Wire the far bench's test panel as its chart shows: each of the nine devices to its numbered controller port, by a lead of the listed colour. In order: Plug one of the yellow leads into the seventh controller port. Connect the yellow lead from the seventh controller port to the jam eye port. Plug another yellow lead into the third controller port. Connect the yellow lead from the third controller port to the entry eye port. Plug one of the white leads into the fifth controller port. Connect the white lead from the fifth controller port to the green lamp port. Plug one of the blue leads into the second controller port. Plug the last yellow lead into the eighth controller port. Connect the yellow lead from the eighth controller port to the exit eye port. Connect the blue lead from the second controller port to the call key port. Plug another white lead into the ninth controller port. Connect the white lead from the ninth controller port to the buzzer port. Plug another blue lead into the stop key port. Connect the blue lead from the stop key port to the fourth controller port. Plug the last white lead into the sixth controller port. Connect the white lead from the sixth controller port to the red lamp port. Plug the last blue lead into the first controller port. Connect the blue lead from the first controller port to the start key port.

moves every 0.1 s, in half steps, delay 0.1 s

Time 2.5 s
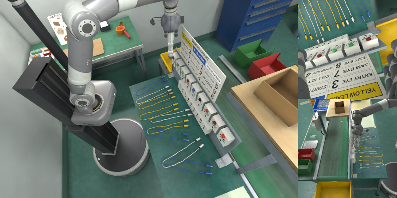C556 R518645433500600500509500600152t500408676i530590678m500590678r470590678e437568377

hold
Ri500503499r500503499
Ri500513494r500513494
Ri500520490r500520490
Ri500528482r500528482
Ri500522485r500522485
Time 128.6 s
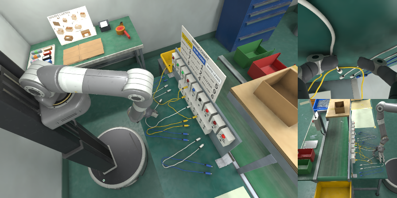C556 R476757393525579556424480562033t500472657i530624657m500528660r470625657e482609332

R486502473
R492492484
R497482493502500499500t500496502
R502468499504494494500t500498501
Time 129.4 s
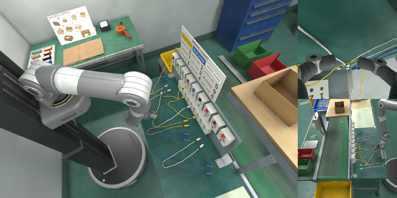C556 R475749387525574562417483554036t500469659i530625657m500528660r470625657e481604325

R539492524510486488500
R521496516506492493500
hold
hold
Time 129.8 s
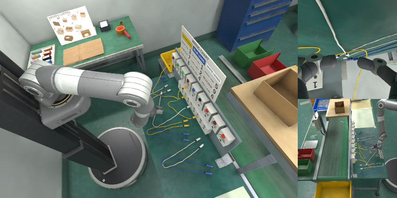C556 R483746392525567570411488543035t500470658i530625657m500528660r470625657e481604325

hold
R497502508498500505500t500493502m500509504
R493502515496500512500t500489508m500517516
R490502519495502515500t500484516m500515516
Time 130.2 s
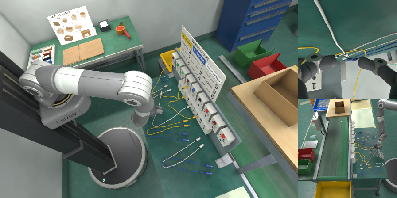C556 R482747394523568570411486543041t500467659i530625657m500532662r470625657e481604326

R490504519493502515500m500510511
R492504518493500515500
R494502517495500515500t500498503m500501501
Rt500499500
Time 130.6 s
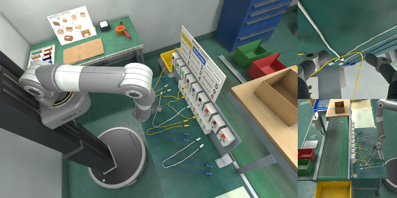C556 R480748398515573566413478544070t500452676i530625657m500545676r470625657e482601332

R499500503499500503500t500502498
Rt500500499
hold
hold
hold
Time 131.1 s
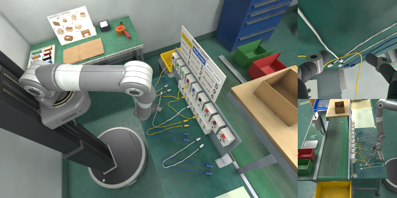C556 R480748399513574566414476545070t500453675i530625657m500546676r470625657e482600333

hold
R498510501
R498522501
R497524499
R499520498
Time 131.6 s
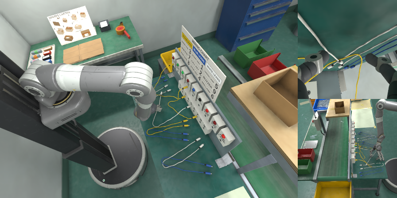C556 R480750399513574566414476545070t500452675i530625657m500546676r470625657e482603334

R495512493
R492504486
R490502474
R487502466e496498472
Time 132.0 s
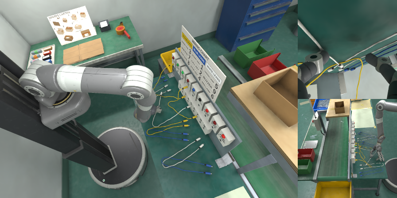C556 R479753398514574566414476544070t500453674i530625657m500546676r470625657e482605333

R483502461
R483502460
R484502457
R484502457
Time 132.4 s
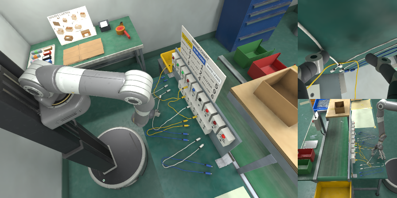C556 R476753390514574566413477544069t500453674i530625657m500546676r470625657e481605327

R482502458
R483502461t500498500
R486502469
R491500476
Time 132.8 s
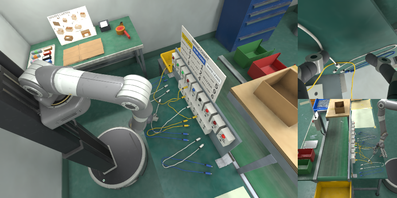C556 R473753382514574566413477544069t500453674i530625657m500546676r470625657e480605322

R494492485
R498486494
R500488500
Rt500501500
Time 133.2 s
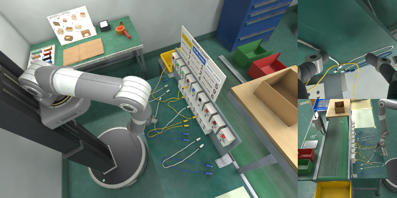C556 R471751378514574566414476545071t500452674i530625657m500546676r470625657e479603320

hold
hold
hold
R509490514501498497500t500506492m500491487
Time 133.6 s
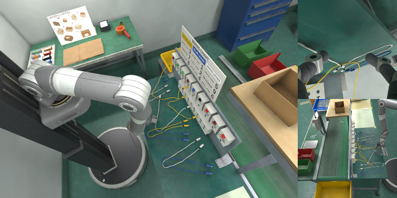C556 R471750378513574566414476545070t500452674i530625657m500546676r470625657e479603320

R521480526501494497500t500511486m500488483
R527478537502492495500t500511485m500489486
R532482544503492492500t500510489m500491494
R533488547503492492500m500497498
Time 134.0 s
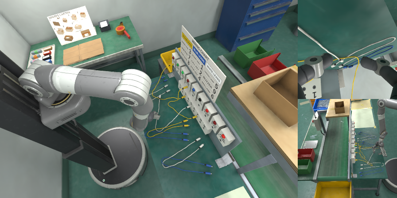C556 R476747385513573568411478540047t500463662i530625657m500533661r470625657e480600323

R533494547504490494500m500495499
R534500549504490494500t500502500
R532502550503492492500t500495506m500496499r500499500
R532504550503492492500t500503501i500495504m500487495r500496504
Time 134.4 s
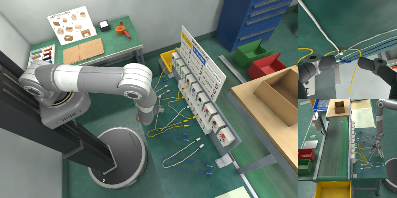C556 R482746394511570570408481534037t500468657i530625657m500529660r470625657e481600330

R532504550503492492500t500502500i500501500m500500501r500501500
R534506549502492493500t500504498m500502501
R533506547502492493500
R526504541502494495500i500501499m500503501
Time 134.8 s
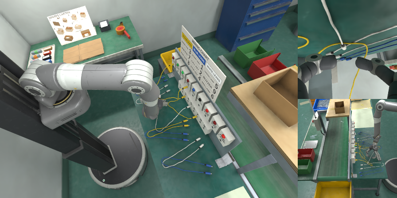C556 R490747407510568573405486526033t500470658i530624657m500525660r470624658e483602337

R520504531502494495500
R511502517
R504500505
hold
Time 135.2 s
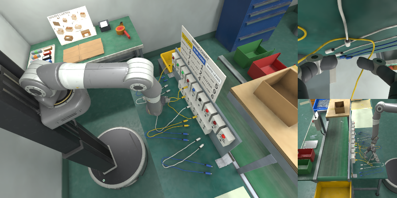C556 R494748413509567574403489523033t500470658i530624657m500527660r470625657e483605342

hold
R496518501500498500500t500505500m500495500
R493538505500494500500e500542504
R497542514500492500500t500505500m500495500e498542507
R501536521500492500500t500504500m500495500e498538518
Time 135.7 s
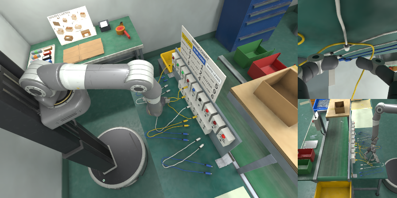C556 R493752413508567574403489521028t500473658i530624657m500524660r470625657e483609342

R502526516m500495500e498524518
R500514506t500503500m500495500e499514509
R501504502t500503500m500495500
R500502500t500504500m500495500
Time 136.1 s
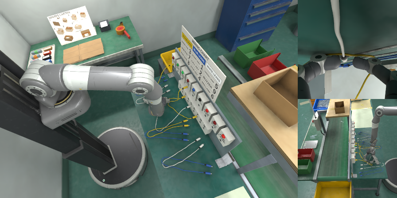C556 R494757416505566575402488517020t500476658i530624657m500519660r470625657e482615345

Rt500504500m500495500
Rt500505500m500495500
Rt500505499m500495500
Rt500505499m500495500
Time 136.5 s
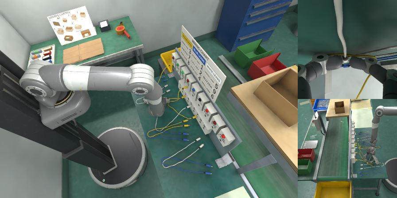C556 R494758416506567574402489517011t500479659i530624657m500514660r470625657e482615345

Rt500505499m500495500
R500498500t500505500m500498500
R500492500t500503498i500500501m500495497r500499501
R499484498t500503498i500497503m500494497r500497503
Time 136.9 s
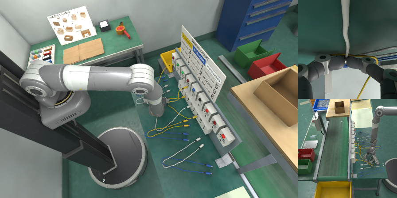C556 R494758416505567574402489517001t500484658i530624657m500508660r470625657e482615345

R498476490t500503498i500495504m500493497r500495505
R497470482t500504498i500493506m500493497r500493505
R495464470t500505497i500494505m500493496r500496503
R493464464t500506497i500495504m500492496r500497502
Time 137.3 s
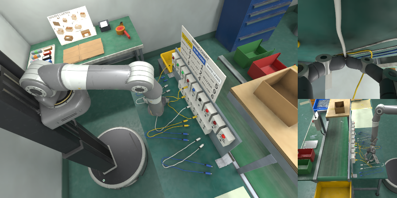C556 R493753414506567574402489517000t500484658i530620661m500507660r470620661e483610343

R495478476i500496503m500491495r500496503
R499494492t500507496i500496503m500490494
R500500500i500497502m500489494r500495504
hold
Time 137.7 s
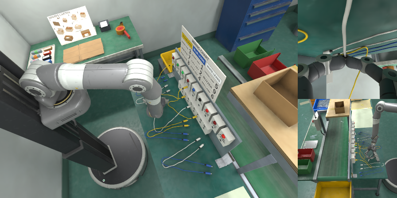C556 R492748409506567574402489517000t500485659i530615665m500507660r470615664e483604340

R499500496500502500500t500508495i500497502m500488493r500497502
R499500481500512500500t500509495m500487492
R502500467500522500500t500510494i500497502m500486491r500497501
R503498456502530499500
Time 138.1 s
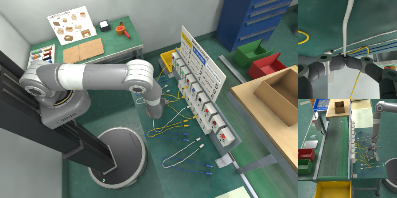C556 R492748407508567574403489521000t500484659i530612667m500507660r470611667e483604338

R502500454502534499500t500511494i500498501m500485491r500498501
R505504456500534500500i500498501m500484490r500499501
R507508457500534500500t500511493i500498501m500483489r500498502
R509512462500534500500t500512492i500498501
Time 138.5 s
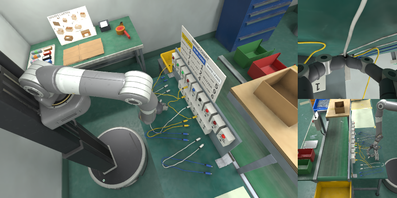C556 R494748397526566570411488544000t500485659i530609669m500507661r470609668e481606326

R511518466500534500500i500498502m500482488r500497502
R510526470500534500500
R510532475499530498500t500513491i500497502m500481487r500497501
R509532484499518498500
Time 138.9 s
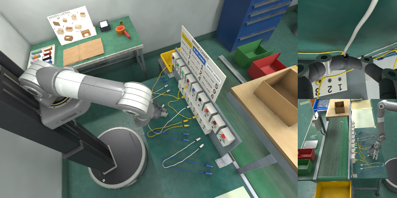C556 R496752389543566561426488566000t500485659i530607670m500507660r470607670e479612319

R502528495500508500500t500514491i500499500m500479486r500498501
R499518498i500497501m500479485r500498501
Rt500515490i500494503m500478485r500498502e497514499
hold
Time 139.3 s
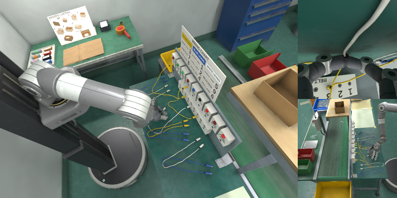C556 R498757387548566558432486572000t500485659i530609669m500506660r470604671e478618318

Rt500516488m500478484r500498502
Rt500518488m500478486r500497501
Ri500495503m500480487
Rt500509493i500500501m500490492r500505497
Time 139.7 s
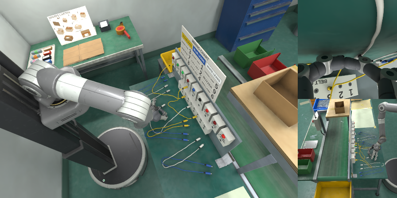C556 R498757387547566558432485572000t500486658i530608669m500503658r470602673e477618317

Rt500496498i500506496m500509500r500515491
Rt500485499i500514490m500523502r500521486
Rt500485500i500512491m500523503r500518487
Ri500509493m500518503r500512491
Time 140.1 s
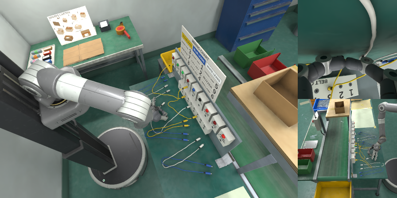C556 R498757387547566558432485572003t500483657i530613666m500510657r470613666e477618317

Ri500508493m500508501
Rt500497501i500507494
Rt500498500i500506495
Ri500501500
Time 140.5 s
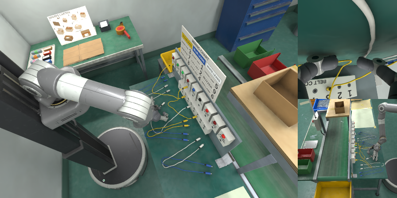C556 R497758387548566557432488572033t500471657i530625656m500527660r470625657e477619318

Ri500497502
Ri500497503
hold
hold
R500498500
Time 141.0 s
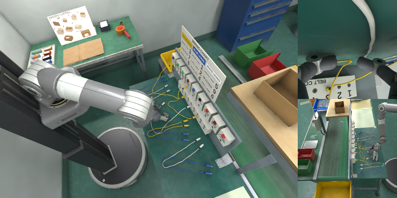C556 R497758387549566557432488572034t500470657i530626656m500527660r470625657e477619318

R499494498
R499492496
R496492495
R493490494
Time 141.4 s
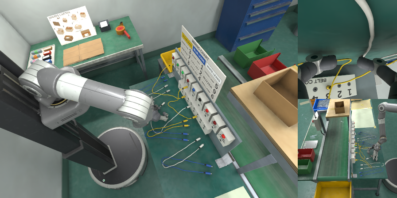C556 R497757387549566557432488572034t500470657i530625657m500527660r470625657e478618317

R490490491
R490494491
hold
hold
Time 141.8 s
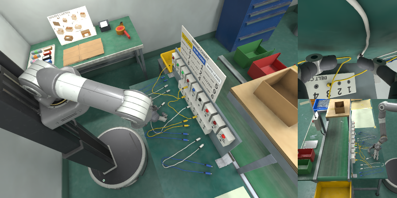C556 R495755385549566557432488572034t500470657i530625657m500527660r470625657e477616316

R500500500
hold
R501498502
R503490514
R504482526
R496484536
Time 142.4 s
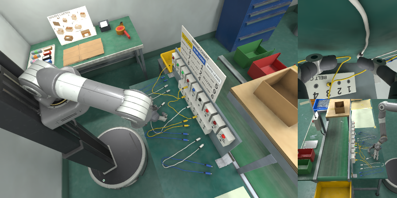C556 R496754386549566557432488572034t500470657i530625657m500527660r470625657e478615316

R489488538
R488494537
R486498531e502510512
R489500517
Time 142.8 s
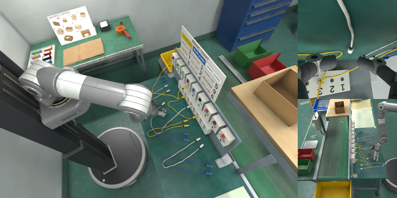C556 R494751394549566557432488572034t500470657i530625657m500527660r470625657e479614321

hold
hold
hold
R512512510t500505501m500495500
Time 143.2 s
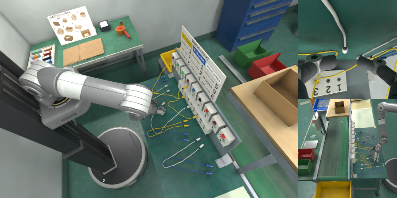C556 R493751396549566557432488572034t500470657i530625657m500527660r470625657e479615322

R523524521
R522528524t500505500m500495500
R517528517t500504500m500495500
R509522507m500495500
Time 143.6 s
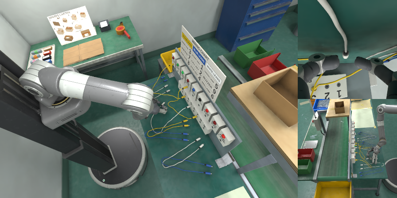C556 R497756400549566557432488572025t500474658i530625657m500523660r470625657e480619325

R503512503t500503500m500495500
Rt500503500m500495500
Rt500503500m500495500
Rt500504500m500495500
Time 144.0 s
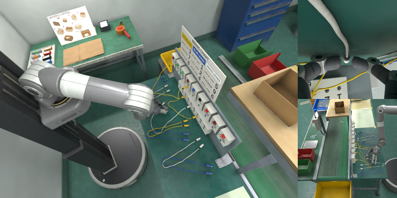C556 R498758401549566557432488572017t500477658i530626656m500518660r470625657e480621327

Rt500504500m500495500
Rt500504501m500495500
Rt500504501m500495500
Rt500504500m500498500
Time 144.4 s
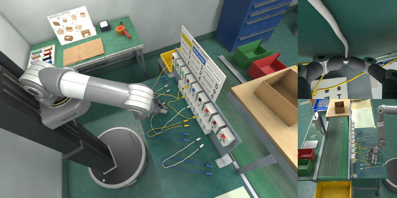C556 R498758401548566557432488572007t500481658i530626656m500511660r470625657e480621327

Rt500502499m500495498
R498496501t500502498i500497503m500494496r500498502
R497488499t500504498i500495504m500492496r500496503
R493476494i500495504m500491495r500496504
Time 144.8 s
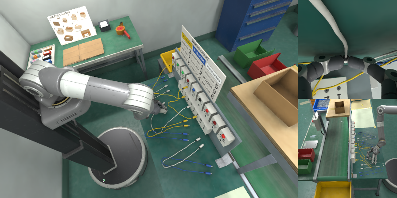C556 R497758401548567557432488572005t500482658i530624657m500510660r470624658e480621327

R487468488t500505497i500496504r500496503
R483462483t500506497i500492506m500490495r500493506
R483462483t500507496r500492506e496470474
R488476490i500492506m500489494r500492506e497482480
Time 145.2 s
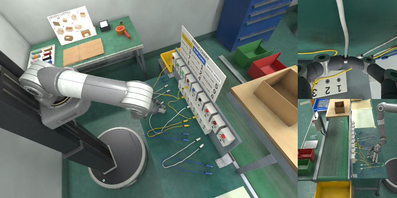C556 R495750398549567557432488572005t500482658i530617663m500510660r470618663e480615325

R497492497t500508496i500492505m500488493r500495503
Ri500492505m500487493r500494504
Rt500509495i500492505m500487492r500493504
Ri500492505m500486492r500492505
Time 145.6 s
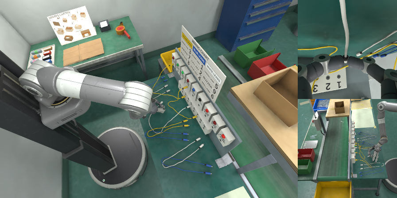C556 R494748397549566557432488572005t500482658i530607670m500510661r470610669e480612322

Rt500510495i500492504r500493504
Ri500494503r500493504
Ri500495502
Ri500496502r500495502
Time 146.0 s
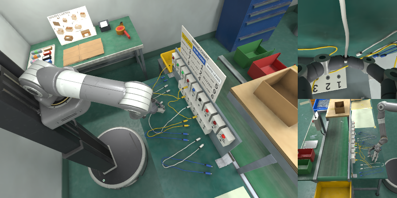C556 R494748397549566557432488572004t500482659i530599674m500510661r470601674e480612322

hold
hold
Ri500498501r500497501
hold
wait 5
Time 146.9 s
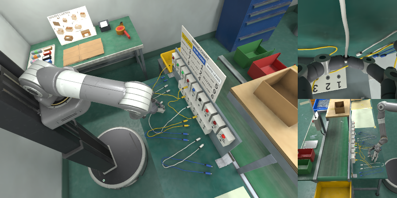C556 R494748397549566557432488572004t500483659i530595676m500510661r470595676e480612322

hold
hold
hold
hold
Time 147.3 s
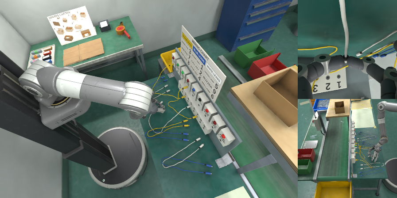C556 R494748397549566557432488572004t500483659i530595676m500509661r470595676e480612322

hold
hold
hold
hold
